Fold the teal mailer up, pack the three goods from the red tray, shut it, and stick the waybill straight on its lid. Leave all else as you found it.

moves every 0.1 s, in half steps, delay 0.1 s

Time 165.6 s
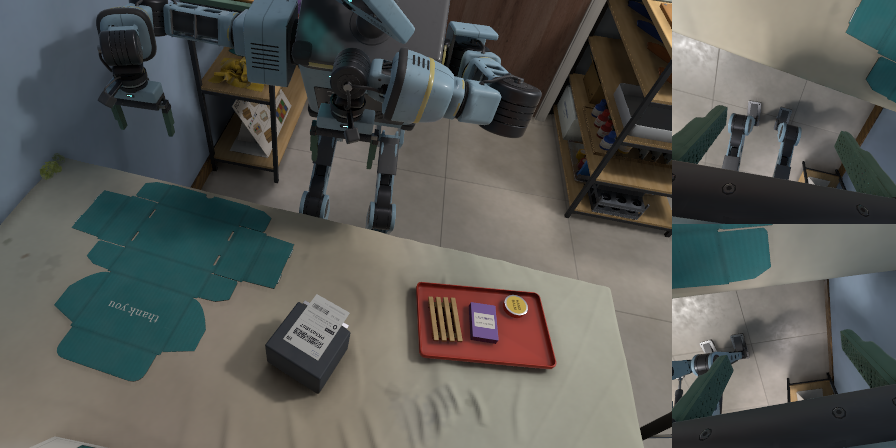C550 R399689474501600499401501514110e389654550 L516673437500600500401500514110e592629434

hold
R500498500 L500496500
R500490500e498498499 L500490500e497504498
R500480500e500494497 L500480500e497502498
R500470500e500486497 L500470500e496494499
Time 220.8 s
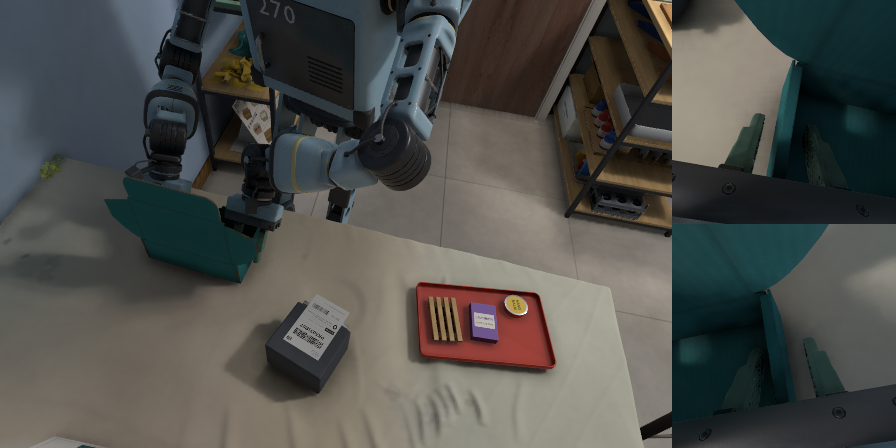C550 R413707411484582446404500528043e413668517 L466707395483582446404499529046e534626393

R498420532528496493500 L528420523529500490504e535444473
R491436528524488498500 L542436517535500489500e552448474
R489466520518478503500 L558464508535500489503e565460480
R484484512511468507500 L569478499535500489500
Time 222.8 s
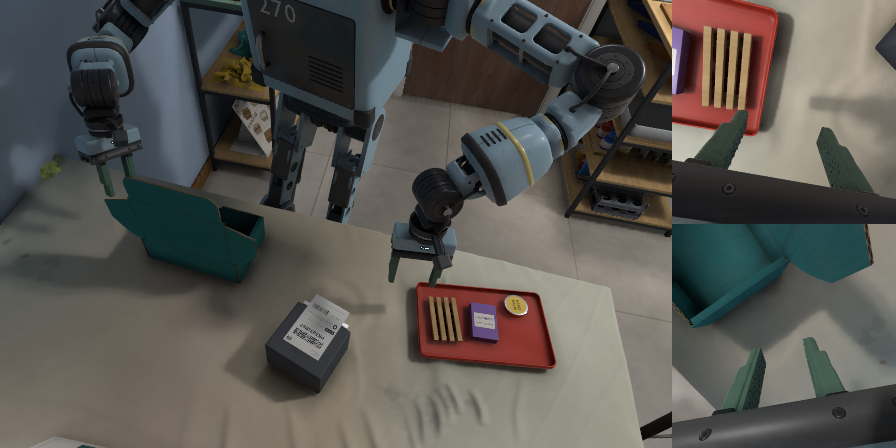C550 R397687422505594468441476423040e383645515 L555694373498599484400499508075e614599409

R480498509503464510500 L594508466500492500500
R480498509503464510500 L560506479500494500500
R483498507505466509500
R488498503503478505500
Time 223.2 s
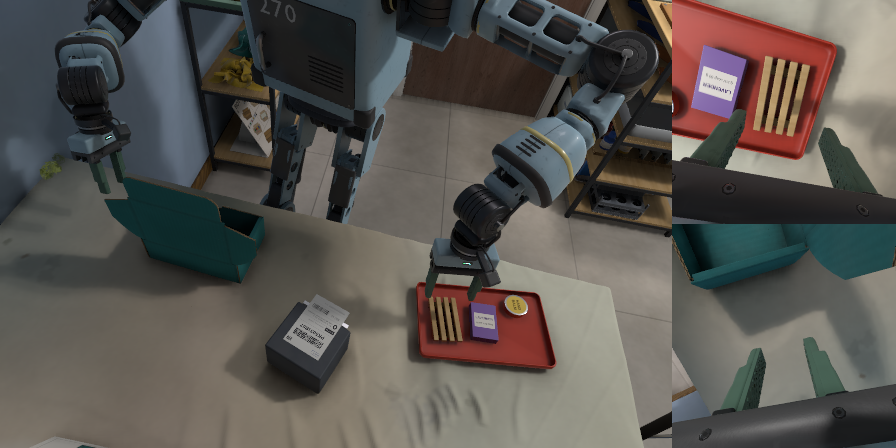C550 R393686424506596471467475409040e380641515 L571695368498599484400499503075e621597417

hold
L500500500
hold
hold
R500502500
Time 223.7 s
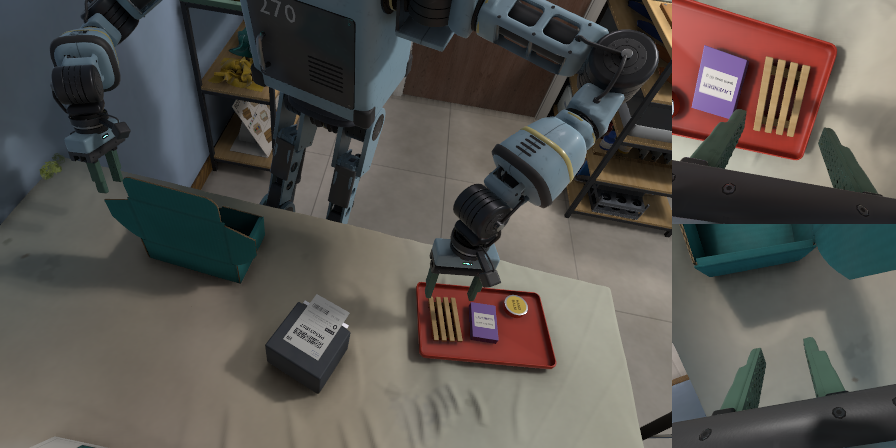C550 R391686424507596472473475407040e379640515 L571695368498599484400499503075e621597417

L499500503
R500504500
L499500503
hold
hold
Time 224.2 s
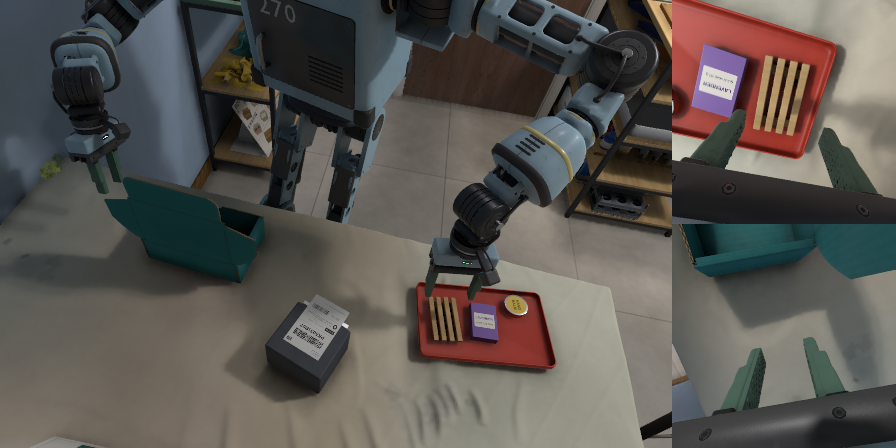C550 R391686424507596473473475407040e379640515 L571695368498599484400499503075e621597417

hold
L503544485500500500496
L504582472e458522453
L503584477
L501556486
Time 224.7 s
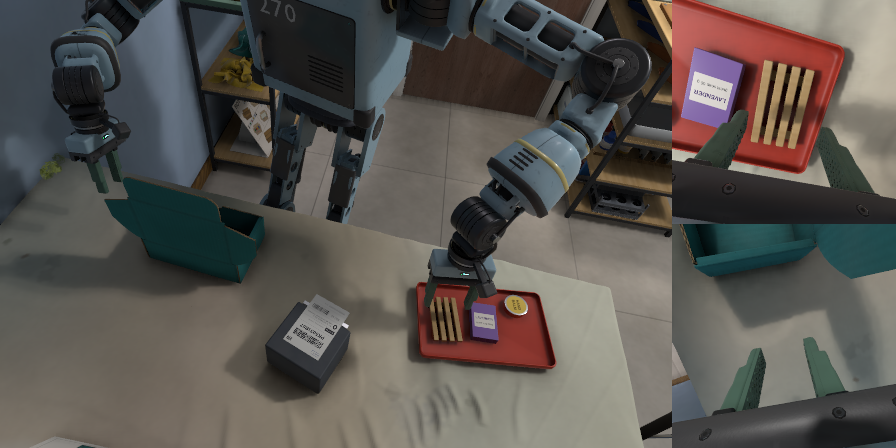C550 R391687425507596473473475407040e379640515 L571704366499599485400499503071e617599412

L501538497
L500518500
L500508500
hold
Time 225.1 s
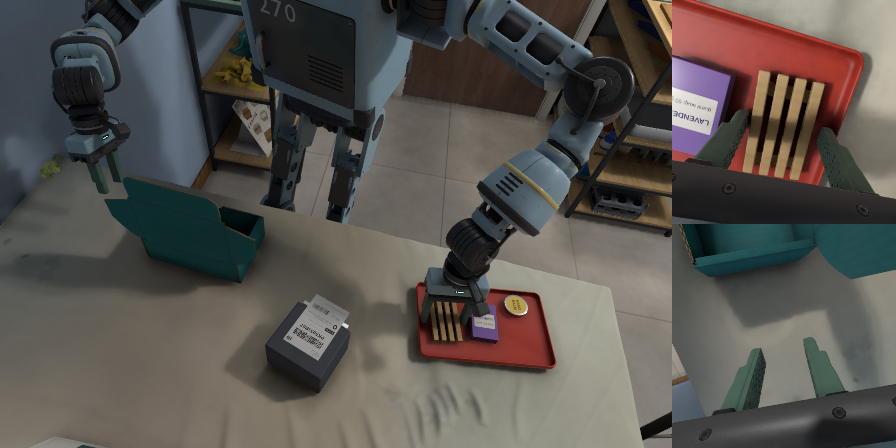C550 R391686424507596473473475407040e379640515 L571712364499599484400499503071e612602408

hold
L500500500500500500460
L500500500500500500460
L500500500500500500460
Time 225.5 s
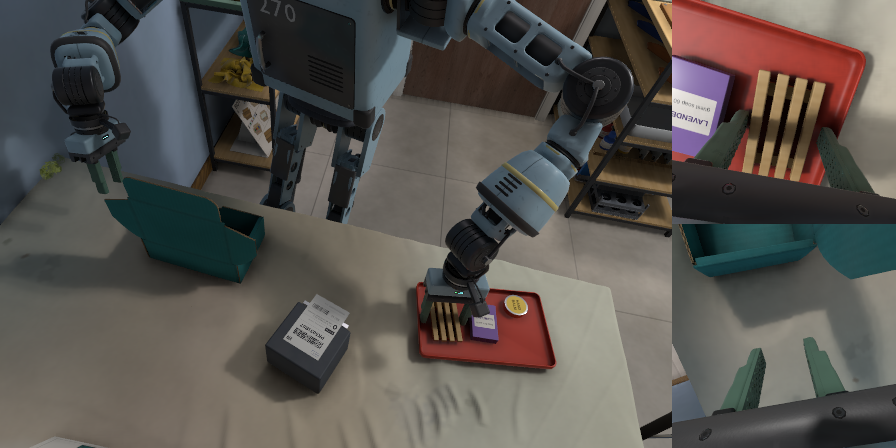C550 R391686424507596473473475407040e379640515 L571713364499599484400499503066e612603408

L500500500500500500490
L500496500500500500490
L500478500500500500490
L498452501
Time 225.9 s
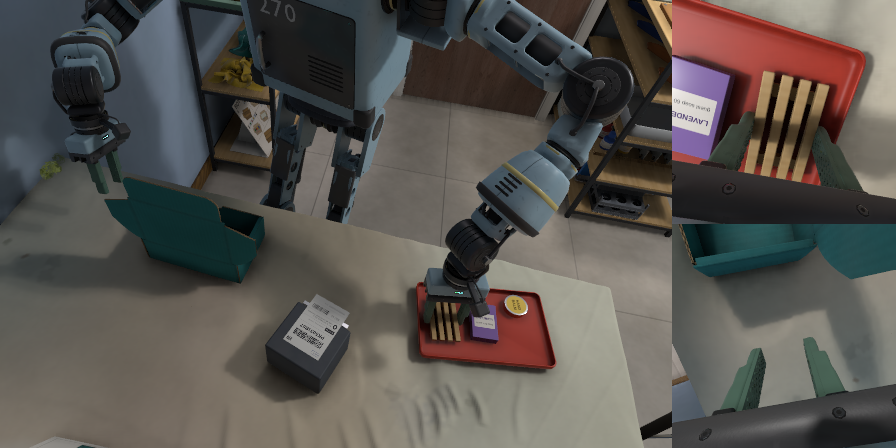C550 R391687424507596473473475407040e379640515 L571713364499599484400499503057e612603408

L490424506
L483412510
L486440508
L495480503
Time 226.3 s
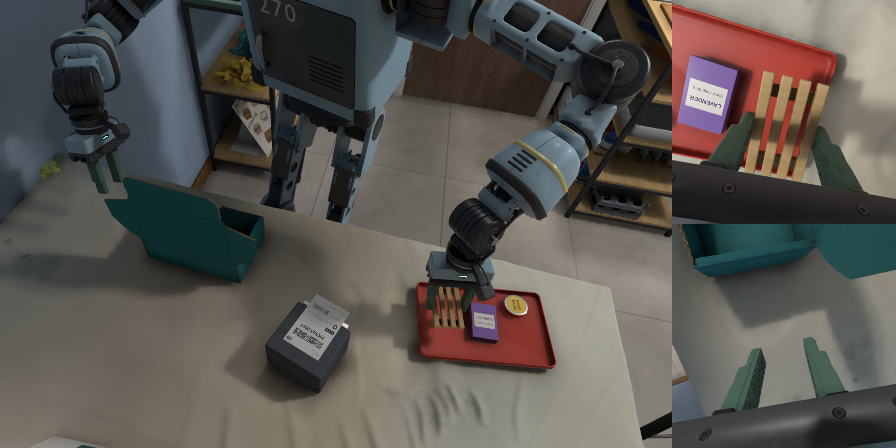C550 R391686424507596472473475407040e379640515 L569698365498599484400499503057e618598413

hold
hold
L500500500
hold
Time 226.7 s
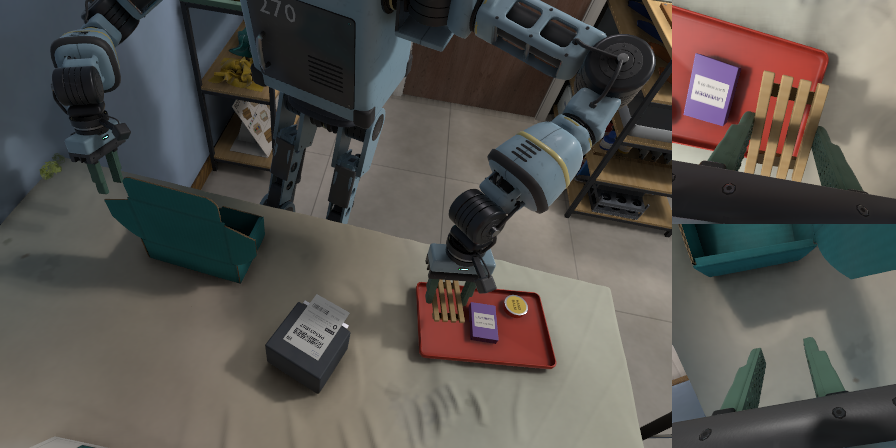C550 R391687424507596473473475407040e379640515 L569695365499599484400499503057e619597414

R500498500
hold
R500498500
hold
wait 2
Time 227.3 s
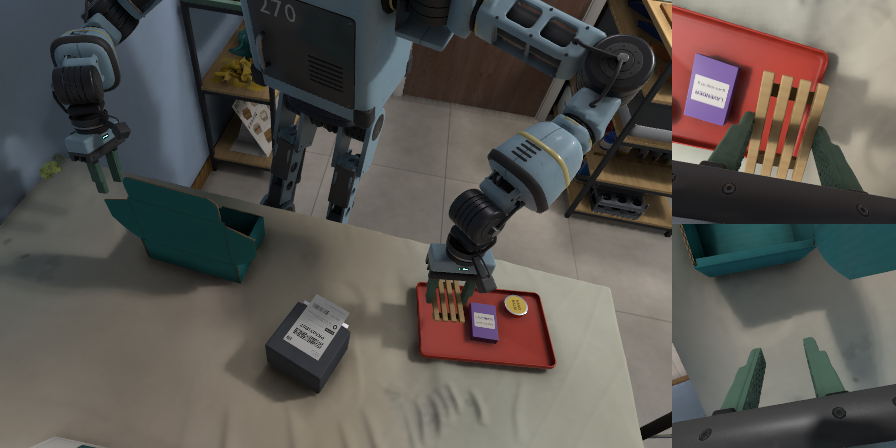C550 R391686424507596473473475407040e379640515 L569695365499599484400499503057e619597414

L459498517502504499500
L415494533502508499500
L396492540500508500500e459508457
L399492541500508500500e452506454
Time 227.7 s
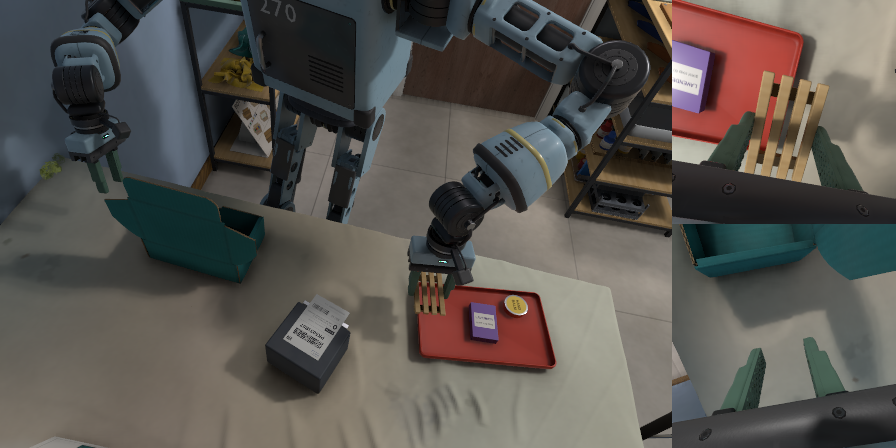C550 R392686424507596473473475407040e379640515 L557695370498599485400499506057e616598411

L400492540502510499500
L401494541502510499500
L400494540500510500500
L399494541501510502500
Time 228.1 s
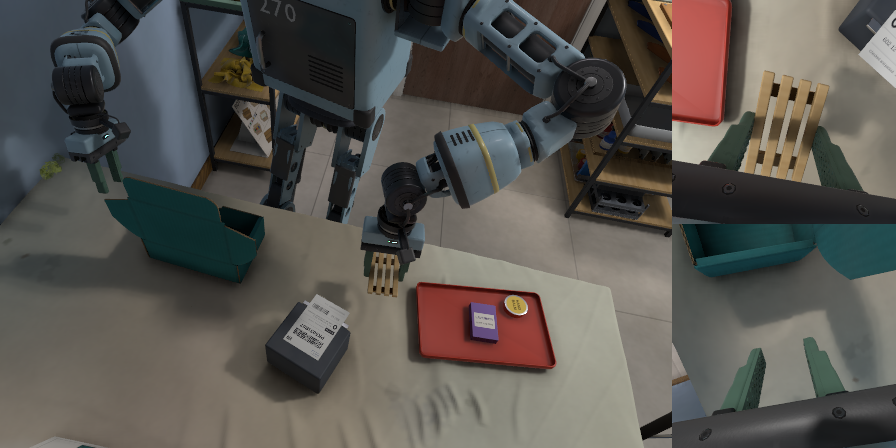C550 R392686424507596473473475407040e379640515 L536693378498599485401500513057e604601401

L400492540503508501500e420512454
L400492540502508499500e412510456
L400492540500510500500e408512461
L400492540500510500500e406514469
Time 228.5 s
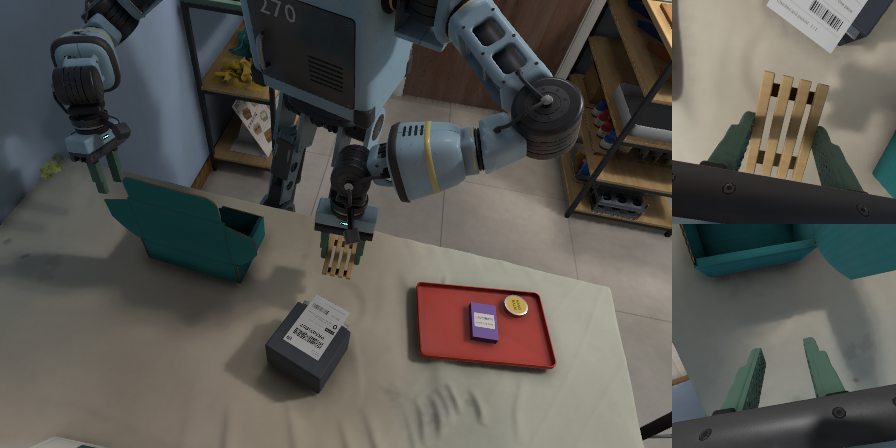C550 R391686424507596473473475407040e379640515 L514692387497599486402500520057e587604391

R501502502 L400494540502510499500e403516476
L399492538501508502500e402512483
L399494538501508502500e398512488
L400496535500506500500e397514495
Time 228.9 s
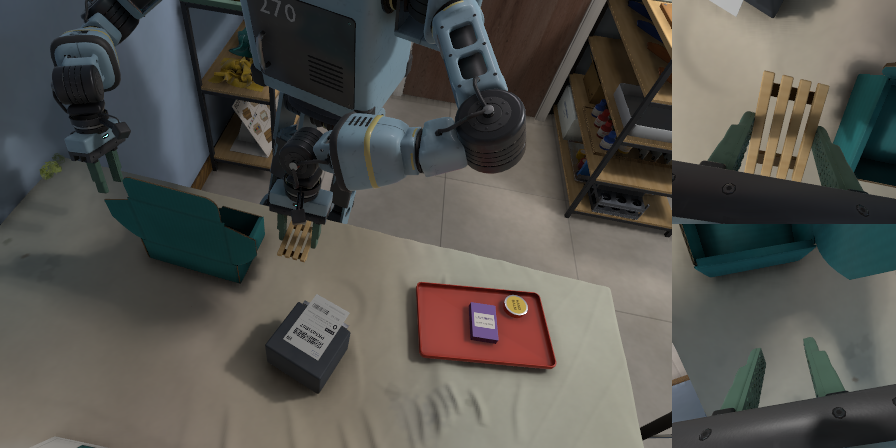C550 R392686424507596473473475407040e379640515 L492690395496599487403500526057e566607386

L398494532500504500500e397514502
L396494528e398512508
L397496526e401510516
L396496524e402510523
